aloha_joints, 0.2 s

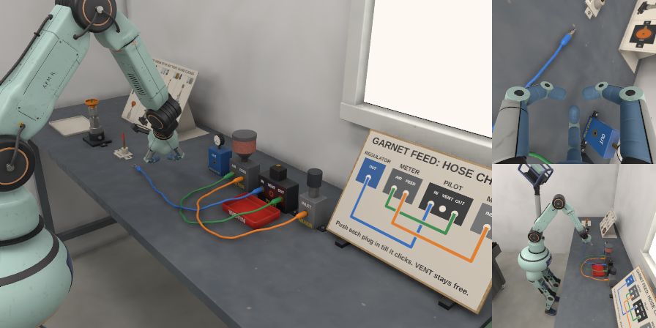R joints -12 28 118 -97 -32 105, 456 242 938, 21 60 -77, 94 10 33, 28, tips 0 -22 132, 19 11 133, -18 11 133. Torso joints 291. Base. Camera -89 -1036 1533, 51 75 -42, 83 -56 0
[-0.213, 0.490, 2.065, -1.698, -0.554, 1.828, 0.19, 0.000, -0.022, 0.132, 0.019, 0.011, 0.133, -0.018, 0.011, 0.133, 0.291, 0.000, 0.000, 0.000]

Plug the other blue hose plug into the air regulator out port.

[-0.298, 0.521, 2.002, -1.897, -0.578, 1.929, 0.20, 0.000, -0.022, 0.133, 0.020, 0.011, 0.133, -0.019, 0.011, 0.132, 0.291, 0.000, 0.000, 0.000]
